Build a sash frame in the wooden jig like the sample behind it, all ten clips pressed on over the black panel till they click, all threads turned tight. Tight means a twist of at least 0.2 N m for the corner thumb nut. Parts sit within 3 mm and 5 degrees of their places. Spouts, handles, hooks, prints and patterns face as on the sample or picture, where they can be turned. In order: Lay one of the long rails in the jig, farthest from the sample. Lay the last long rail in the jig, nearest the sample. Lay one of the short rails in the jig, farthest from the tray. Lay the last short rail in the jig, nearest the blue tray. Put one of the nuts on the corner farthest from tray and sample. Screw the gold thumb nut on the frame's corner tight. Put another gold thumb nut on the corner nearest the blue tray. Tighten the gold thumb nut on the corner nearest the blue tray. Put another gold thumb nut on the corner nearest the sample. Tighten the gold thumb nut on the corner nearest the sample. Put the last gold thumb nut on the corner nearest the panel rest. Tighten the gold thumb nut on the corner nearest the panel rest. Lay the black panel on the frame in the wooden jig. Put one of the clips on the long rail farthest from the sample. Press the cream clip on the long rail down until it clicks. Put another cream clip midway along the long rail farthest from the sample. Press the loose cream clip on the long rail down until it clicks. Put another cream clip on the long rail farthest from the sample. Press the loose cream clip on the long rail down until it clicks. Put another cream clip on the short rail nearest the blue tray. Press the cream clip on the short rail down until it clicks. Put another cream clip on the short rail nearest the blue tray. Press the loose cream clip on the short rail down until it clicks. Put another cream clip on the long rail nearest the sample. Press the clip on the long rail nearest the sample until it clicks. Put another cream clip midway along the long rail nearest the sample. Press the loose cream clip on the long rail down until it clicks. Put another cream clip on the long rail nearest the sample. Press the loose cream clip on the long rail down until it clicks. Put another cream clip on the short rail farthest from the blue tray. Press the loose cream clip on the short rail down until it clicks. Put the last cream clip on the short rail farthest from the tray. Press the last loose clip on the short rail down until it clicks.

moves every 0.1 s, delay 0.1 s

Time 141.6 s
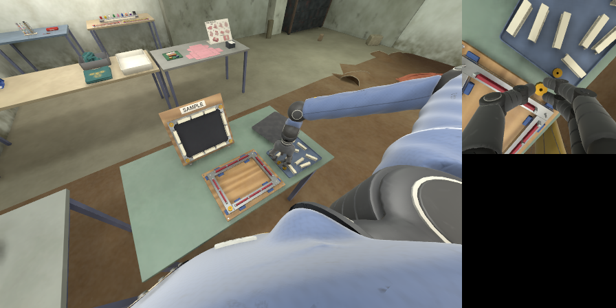C553 R571696376503600500592498461012t500482676i515517678m485517678e657556344

R489505446499484500500
R490506453499485500500
R492505464499489500500
R494503477500493500500
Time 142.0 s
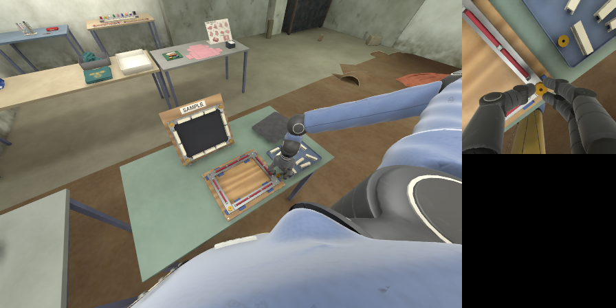C553 R567698357503600500598497481012t500482676i515517678m485517678e657558343

R497501488
hold
hold
hold
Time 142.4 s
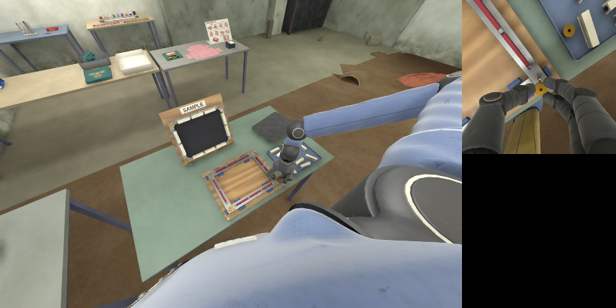C553 R566699354503600500599497484012t500482676i515517678m485517678e657559343

R499500501499500500500
R499502503499500499500
R499503504
R499503503500500499500
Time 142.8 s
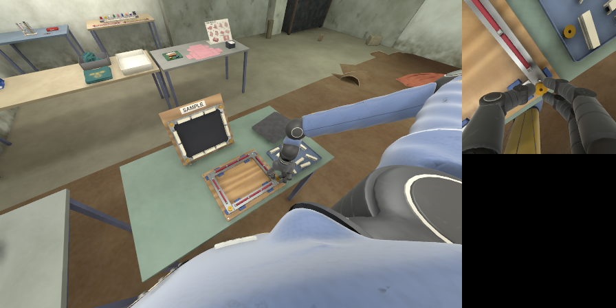C553 R566700355504600499599496484012t500482676i515517678m485517678e656559345

R499504501
R499505499
R499505498
R500503499
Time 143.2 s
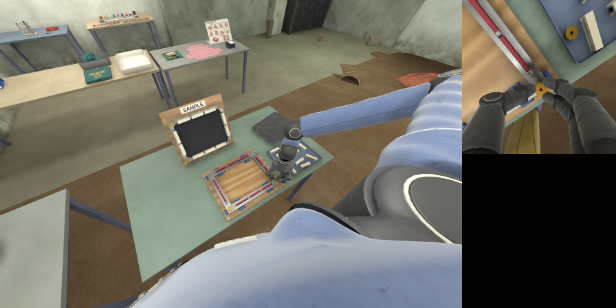C553 R566703356504600499599496484012t500482676i515517678m485517678e655560346

R500501499
Re500498499
hold
hold
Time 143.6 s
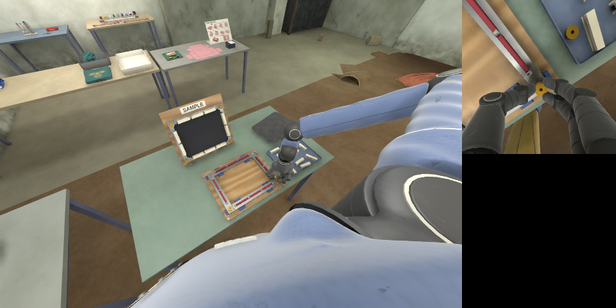C553 R566703356504600499599496484012t500482676i515517678m485517678e654560347

R499501498
R499503499501501500500e502506496
R500503499500507500500e503509494
R500502499500514500500
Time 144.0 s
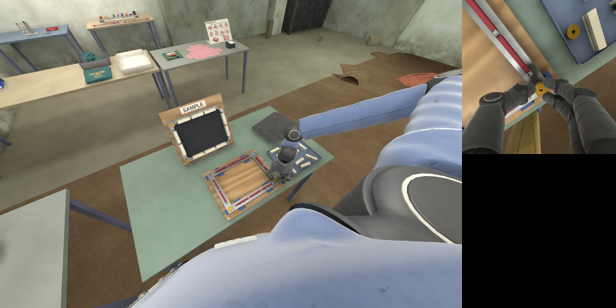C553 R566705356504600499598496480012t500482676i515517678m485517678e654562346

R500500499500517500500
R500500499500517500500t500508498i500494498m500493498
R500500499500511500500t500503499i500498499m500498499
R499499499t500499500i500501500m500501500
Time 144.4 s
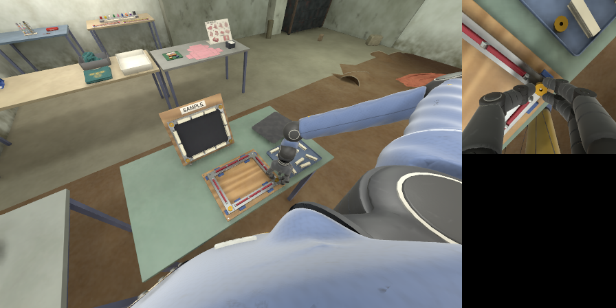C553 R566705356504600498591495459013t500482676i515516678m485517678e655563346

R499499499t500498500i500502500m500502500
R499498499t500497500i500503500m500503500
R500495499501496502500t500496500i500504500m500504500
R500493498502492504500t500488500i500514500m500513500
R498493498501490503500t500483500i500519500m500517500
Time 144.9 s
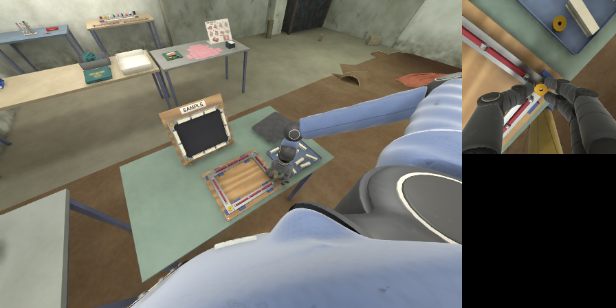C553 R566704356502600499593497462022t500477676i515521678m485522678e658562343

R497494499500489501500i500515500
R496495503500489500500i500507500m500507500
R497497505500490500500
R497498507500490500500t500499500
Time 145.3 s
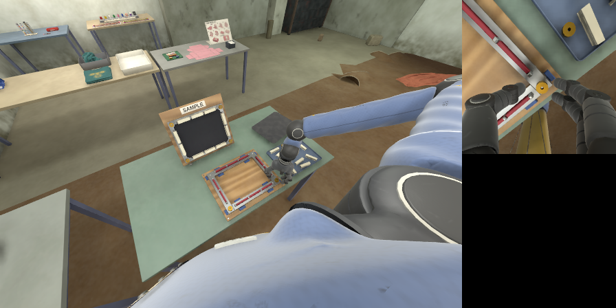C553 R565702357500600499597499477053t500462676i515537678m485537678e657562343

R497498509500491500500
R497498512500494500500
R496499515
R490504516
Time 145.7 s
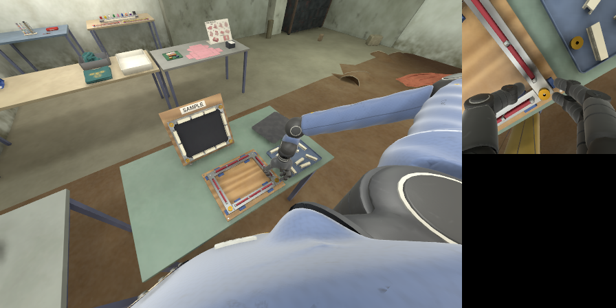C553 R564702362500600499599500488054t500461676i515537678m485537678e656562345

R485508512e486503516
R488506498e491502510
R494501483e500501500
R497499475
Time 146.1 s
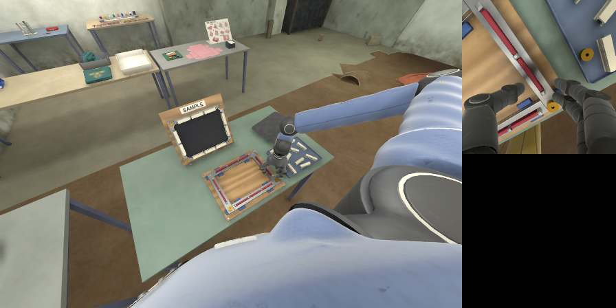C553 R560705365501600499599499488054t500461676i515537678m485538678e652563349

R498499469
R497498468m500488499
R499497474m500485498
R506497484m500489498
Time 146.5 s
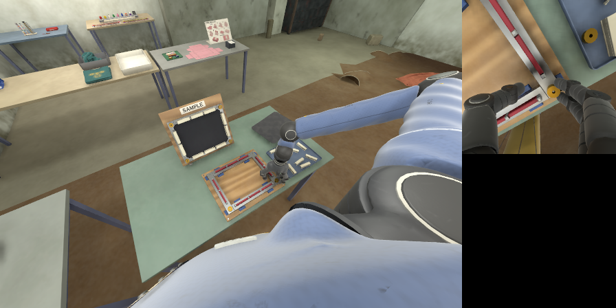C553 R559705355501600500599499489059t500461676i515545679m485540678e652564348

R512495499i500490499m500498500
R510493522i500491499m500502501
R504493538i500496499m500503501
R493499534i500500499m500502500e490498512
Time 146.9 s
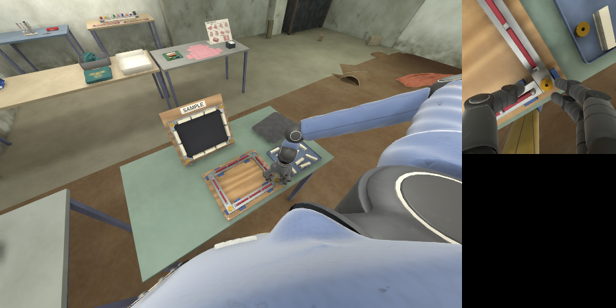C553 R564703359500600499599500488052t500461676i515536678m485536678e656562345

R486506520i500502500e486500517
R488506499
R494501483
R498498474
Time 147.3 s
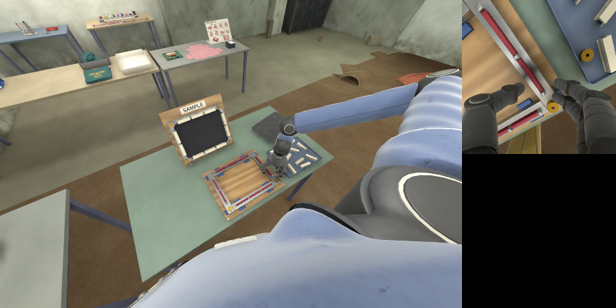C553 R560705365501600499599499488054t500461676i515537678m485538678e652563349

R498498469
R496498469m500488499
R498498475m500485498
R506497484i500496500m500489499
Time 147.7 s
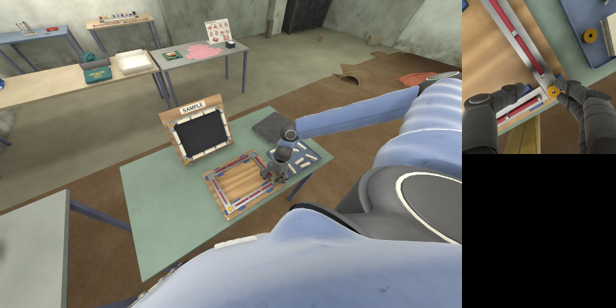C553 R559705355501600500599499489059t500461676i515545679m485540678e652564348

R513495498i500489499m500498500
R511493521i500490499m500502500
R504493537i500496499e499492502
R493499534i500501500m500502500
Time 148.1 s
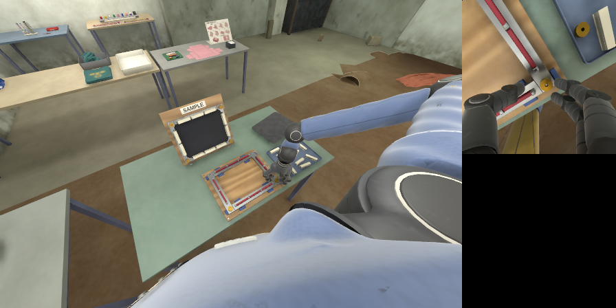C553 R564703359500600499599500488052t500461676i515536678m485536678e655562346

R486506520
R488506499
R493501483
R498498474
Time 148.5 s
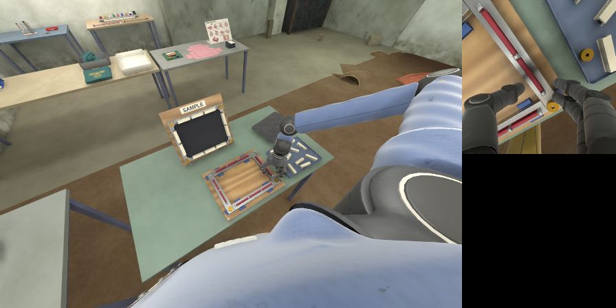C553 R560705365501600499599499488054t500461676i515537678m485537678e652562349

R498499469m500497500
R497498469m500488499
R498498475m500486499
R506497484m500489499
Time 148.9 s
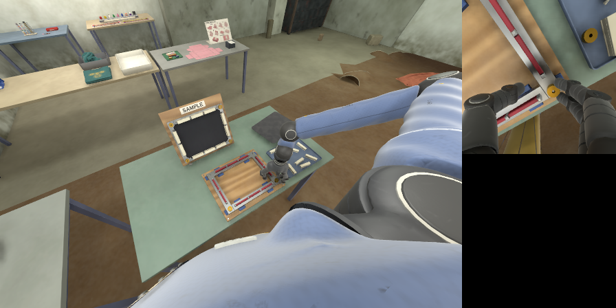C553 R559705355501600500599499489059t500461676i515545679m485540678e652564348

R512495499i500490499m500498500
R510492521i500491499m500502500
R504493538i500496500e502493500
R494500535i500499500e491496512
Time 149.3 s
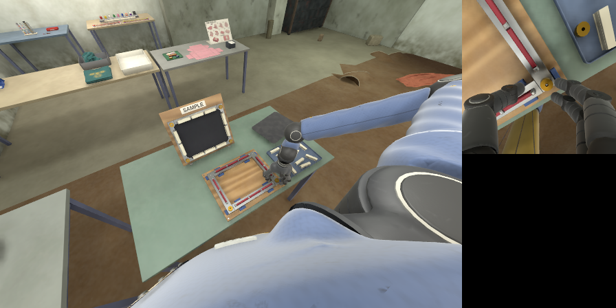C553 R564703359500600499599500488052t500461676i515536678m485536678e656562345

R486506520i500501500
R488505499i500502500
R493501483
R498498474i500501500
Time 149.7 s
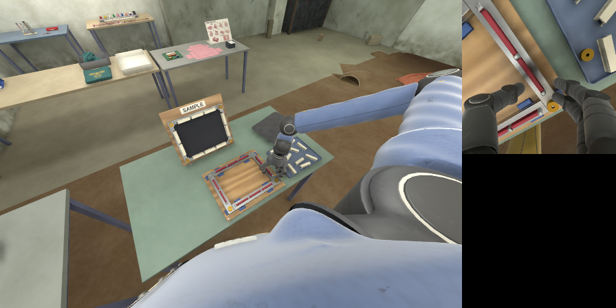C553 R560705364501600499599499488054t500461676i515537678m485537678e652563349

R498498469
R497499469m500488499
R499498475m500486499
R506497484m500489499
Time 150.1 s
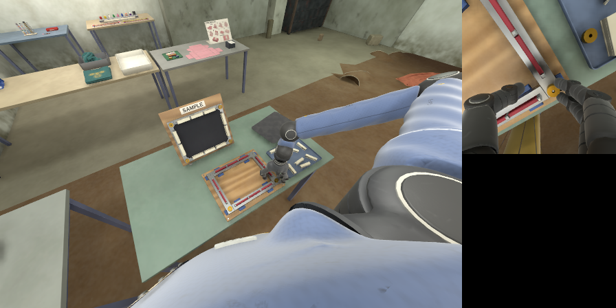C553 R559705355501600500599499489059t500461676i515545679m485540678e653564348

R512495499i500490499m500498500
R510493521i500491499m500502500
R504493537i500496500e500493501
R493500534i500500501e490496513
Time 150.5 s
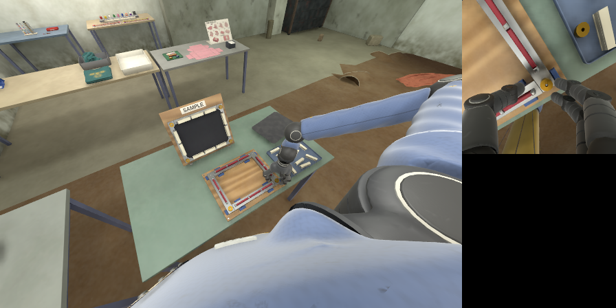C553 R564703359500600499599500488052t500461676i515536678m485536678e656562345

R486506520i500502500
R488505499
R494501482
R498499474
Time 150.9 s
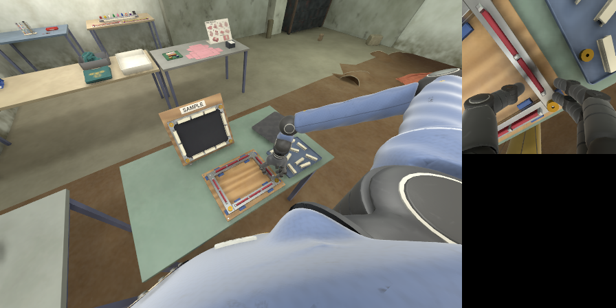C553 R560705365501600499599499488054t500461676i515537678m485538678e652562349

R498499469
R496498469m500488499
R499498475m500485499
R506497485i500496500m500489499
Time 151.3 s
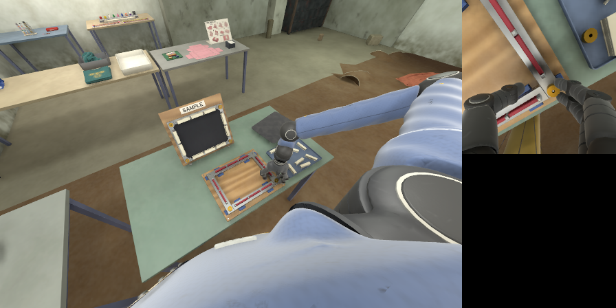C553 R559705355501600500599499489059t500461676i515545679m485540678e652564348

R512496495i500490499m500498500
R510496500i500491499m500502500
Ri500496499m500503500
R500499499i500499500
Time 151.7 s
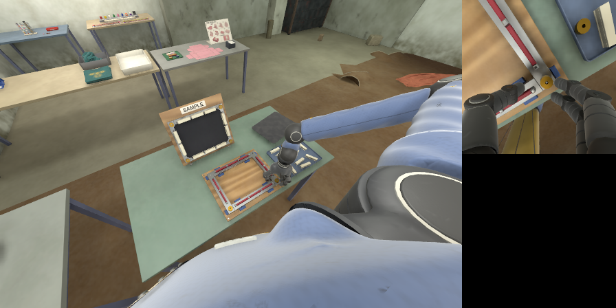C553 R563704353500600499599500488052t500461676i515536678m485536678e657563344

Ri500501500
R499498502m500501500
R500495519e501494501
R499494536501500500500i500501500e497493505
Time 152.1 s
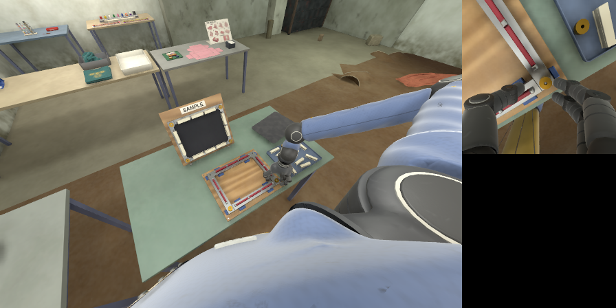C553 R564704354500600499599500488053t500461676i515537678m485537678e656562344

R492499534
R487506519
R489506499
R493501483
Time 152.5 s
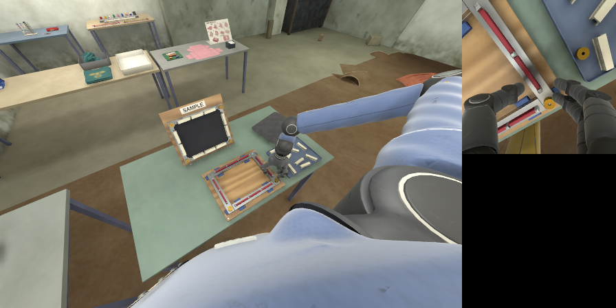C553 R561705366500600499599500488054t500461676i515537678m485537678e651563350

R497498475
R497499468
R496498469m500488499
R499498475m500485498
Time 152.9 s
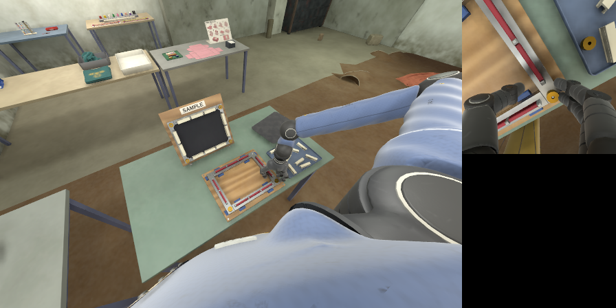C553 R559705357500600500599500489059t500461676i515538678m485547679e652564348

R506497484i500496500m500488499
R512495498i500490499m500497500
R510493521i500491499m500502500
R504493537i500496499e502493500
